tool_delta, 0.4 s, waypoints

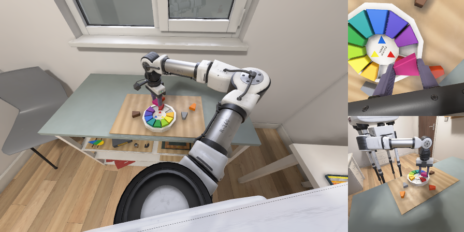R -95 462 469, -1 100 0, -67 -1 74, 42. Camera 555, 0 78 62, 100 0 0

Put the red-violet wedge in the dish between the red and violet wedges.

R512508508500499530495
